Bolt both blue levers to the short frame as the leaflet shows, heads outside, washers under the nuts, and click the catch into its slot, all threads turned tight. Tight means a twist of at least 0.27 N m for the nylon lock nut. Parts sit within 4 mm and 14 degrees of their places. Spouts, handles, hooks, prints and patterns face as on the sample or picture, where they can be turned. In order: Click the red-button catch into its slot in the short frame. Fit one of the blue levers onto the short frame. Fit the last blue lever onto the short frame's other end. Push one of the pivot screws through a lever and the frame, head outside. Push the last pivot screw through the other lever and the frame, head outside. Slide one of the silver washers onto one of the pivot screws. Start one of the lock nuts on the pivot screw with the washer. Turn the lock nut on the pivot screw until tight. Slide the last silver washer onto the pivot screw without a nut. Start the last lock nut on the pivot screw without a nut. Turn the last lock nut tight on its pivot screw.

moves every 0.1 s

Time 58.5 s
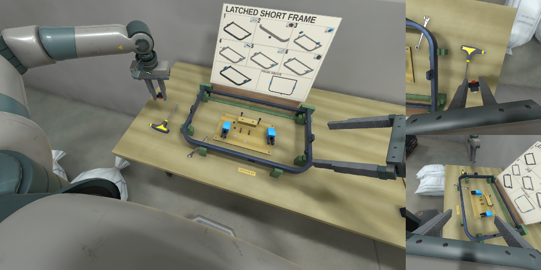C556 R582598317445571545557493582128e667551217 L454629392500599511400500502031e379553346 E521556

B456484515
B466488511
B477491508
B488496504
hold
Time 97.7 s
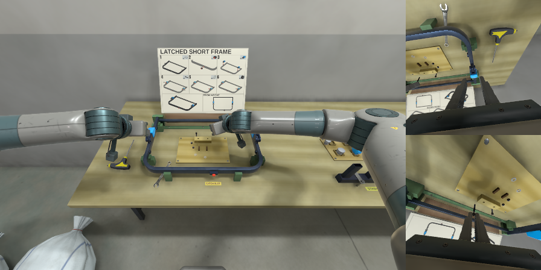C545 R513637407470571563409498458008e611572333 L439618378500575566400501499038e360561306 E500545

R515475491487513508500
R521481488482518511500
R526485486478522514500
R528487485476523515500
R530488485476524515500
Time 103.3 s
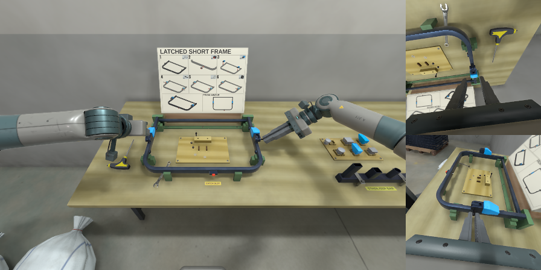C545 R570638387429570499498500600008e642575307 L439618378499575566400501499038e359560306 E500545

R493499499
R493499499
R493498499
R493498499
R494498499
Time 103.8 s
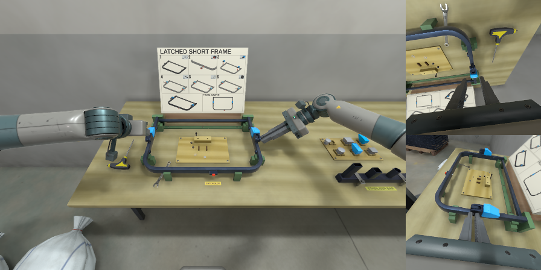C545 R567638387429570498498500600008e642575308 L439618378499575566400501499038e359560306 E500545

hold
hold
hold
R500499499500500501510 L507500503501502500500
R500499499500500501508 L516502509501504500500
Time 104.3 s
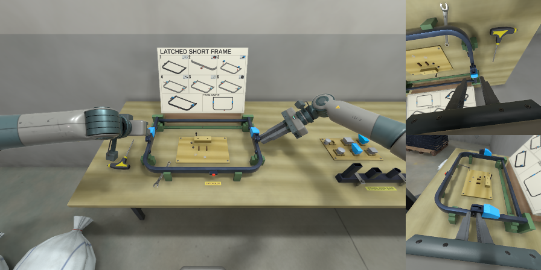C545 R567638387428570498498500600018e642576308 L440618378500575566400501500038e359561307 E500545

R502498499 L531506518501508500500
R504496499 L544508525502512500500
R508489499 L554510530502515500500
R511481499 L558511532503516499500e535508531
R511472499 L559512533503516499500
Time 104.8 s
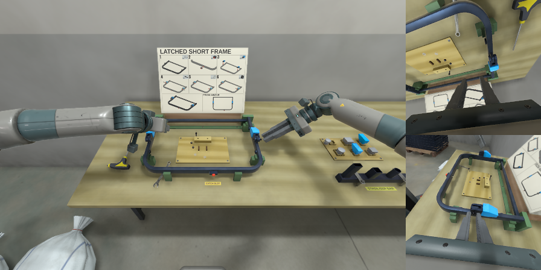C545 R569634387428570498498500600016e643574307 L460622390512574567402500518038e370564317 E500545

R510467498 L559513532503515499494
R507470499 L557518531503514499500
R505477498 L555524530502512499494
R502486499 L552529529502511499500
L548531527502509500500
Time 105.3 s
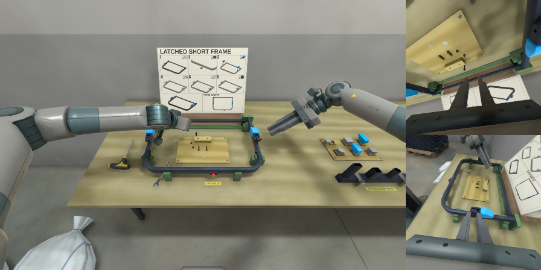C545 R572625387428570499498500600016e645570306 L484632404525572565407500536026e386569329 E500545

L538526521502507500500
L527519515501505500500
L514510507
L505504502501501499497
hold
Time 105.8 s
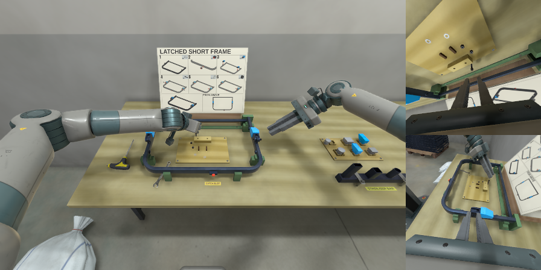C545 R572624387428570498498500600016e644570305 L493638409529571564409500541023e396574333 E500545

hold
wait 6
L498499499
R498498499
hold
hold
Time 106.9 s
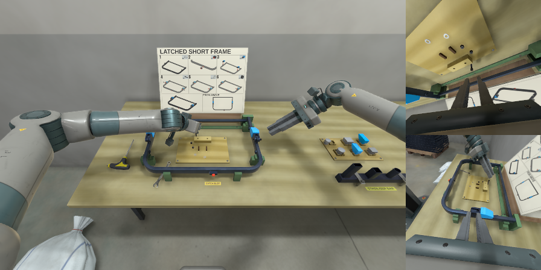C545 R572624387428569498498500600016e644570306 L493638409529570565409500541023e396575333 E500545

hold
L499502499
L499506498
L499512498
L499516497
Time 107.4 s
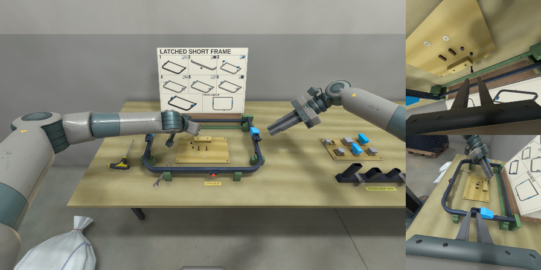C545 R572624387428569498498500600016e644570306 L492641409529570565409500541023e396576333 E500545

L499517498
L499515498
L499511499500500500500
hold
L500502499
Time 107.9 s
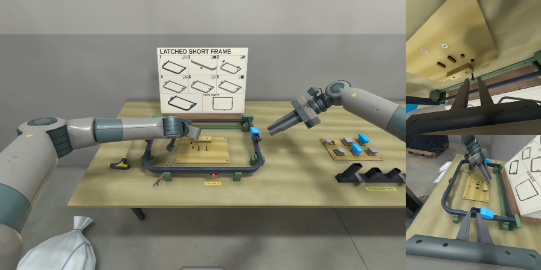C545 R572624387428569498498500600016e644570306 L492647409529571565409500541023e397580332 E500545

hold
L499499499500500500477
L499499499
hold
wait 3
L499494499
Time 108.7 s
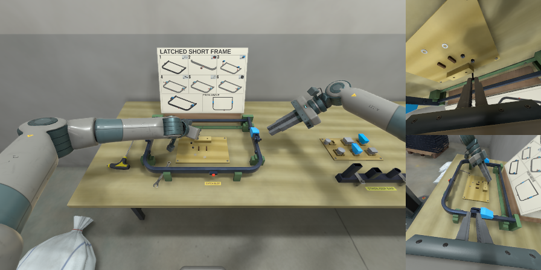C545 R572624387428569498498500600016e644570306 L493647409529571564409500541008e397580332 E500545

L499488499
L499478499
R499499498 L499471498499500500500
L496468497497497498500
L491469495493493496500
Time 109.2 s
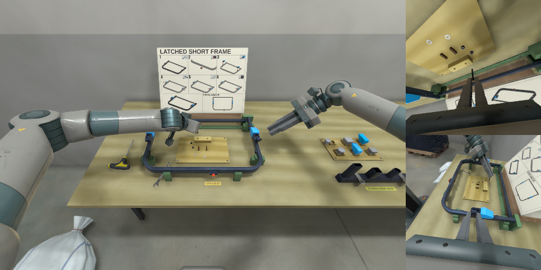C545 R572624387428569498498500600016e645570306 L492637408529572564408502540008e395574333 E500545

L484476491487487492500
L477481488482482489500
L473486485478479486500
L472487483477477485500
L470488483476476484500
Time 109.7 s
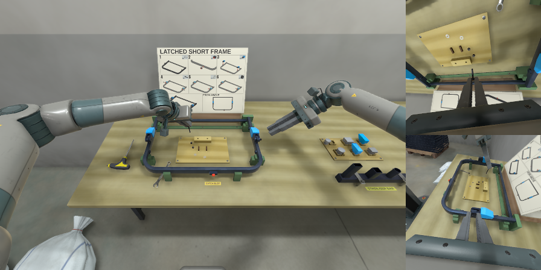C545 R572624387428569498498500600016e645570305 L483630403527582550404526509008e389569331 E500545

L468490483475476485500
L463493484475476484500e476494486
L458497484475476484500
L454499485476475484500
L451500485475475484500
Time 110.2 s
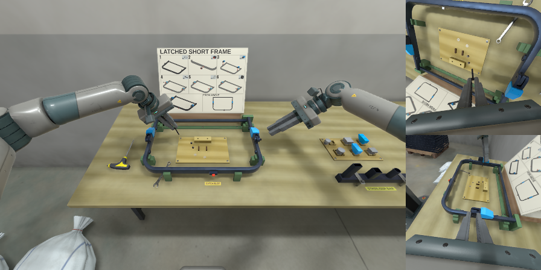C545 R572624387428569498498500600016e645570306 L466628397533590529417543463008e379567324 E500545

L451499486475476485500
L451499486475476485500
L452499487476476484500
L452499487476475484500
L452498487476475484500
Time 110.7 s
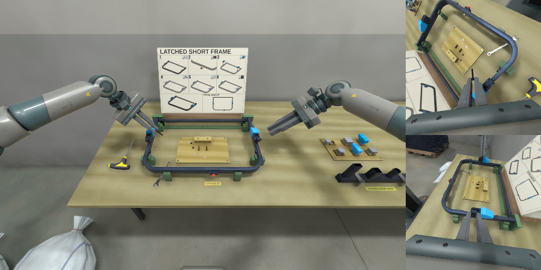C545 R572624387428569498498500600016e645570306 L446628391547587511449538423008e367569313 E500545

L453498487475476484500
L453498488475476484500
L454499488476476485500
L458502490478478486500
L464509491481481488500
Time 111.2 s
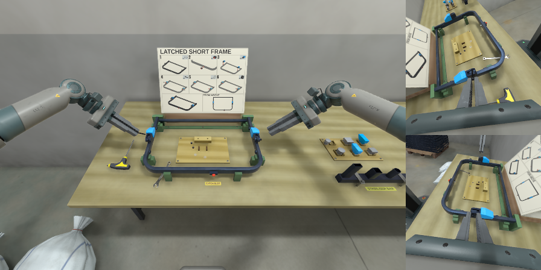C545 R572624387428570498498500600016e645570306 L427628386564577502486514402008e359572304 E500545

L473519495485485491500
L480526497489489493500
L488525498493493496500
L492519499496495498500
L496511499498497499500
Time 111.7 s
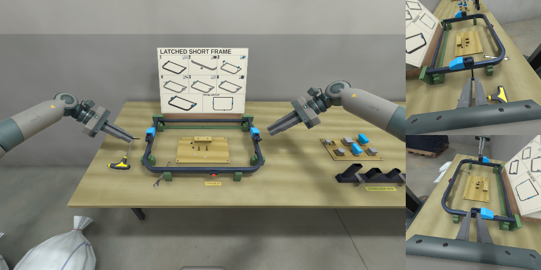C545 R572624387428570498498500600016e645570306 L419638386571571501500501400008e359577301 E500545

hold
hold
hold
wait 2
L502499499
hold
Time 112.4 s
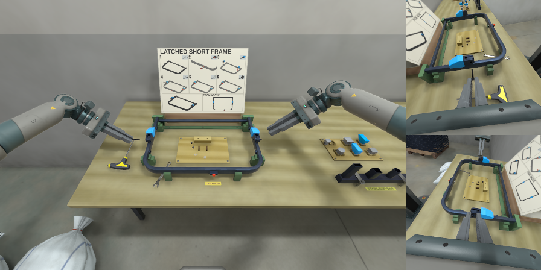C545 R572624387428570498498500600016e645570306 L419639386571571501501500400008e359578301 E500545

hold
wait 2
L502499499
L503499499e502498503
Re498497504 L505499499
L506498499
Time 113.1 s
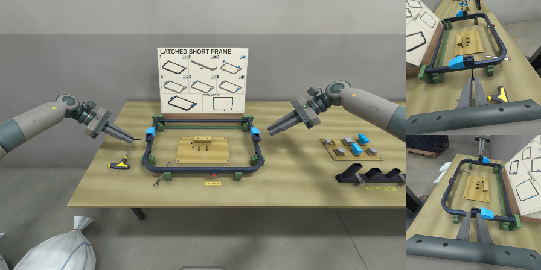C545 R572624387428570498498500600016e645570306 L420639386571571501501500400008e359577301 E500545

L507498499
L508498499
L508499499
L508499499500499499500
L507499499
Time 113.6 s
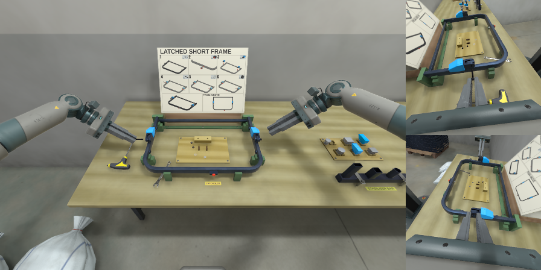C545 R572624387428570498498500600016e645568306 L423638386571571501501500400008e359577302 E500545

L507499499
R500499499 L507499499
L508499499
L508499499
L508499499
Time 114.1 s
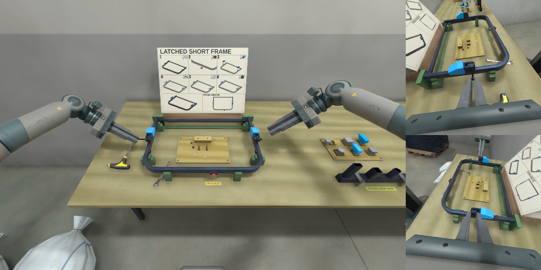C545 R572624387428570498498500600016e645569306 L427638386571570502502500400008e360578302 E500545

L507499499
L507499499
L507499499
L507499499
L507499499
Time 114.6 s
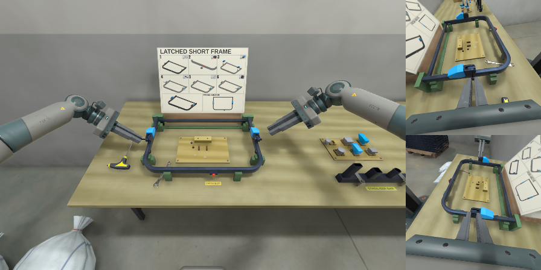C545 R572624387428570498498500600016e645569306 L430638386571570501502500400008e360578303 E500545

L507499499
L507499499
L507498499
L507498499
L507499499
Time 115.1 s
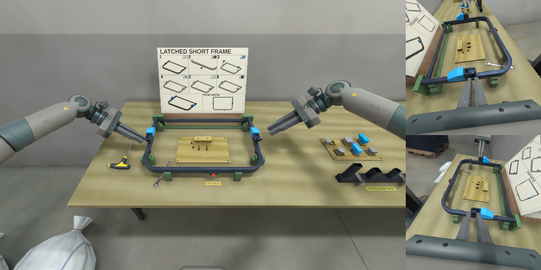C545 R572624387428570498498500600016e645569306 L433638386571570502502500400008e361578303 E500545

L505499499
L503499499
hold
hold
hold
R490501497501499496500 L500499499500500500510
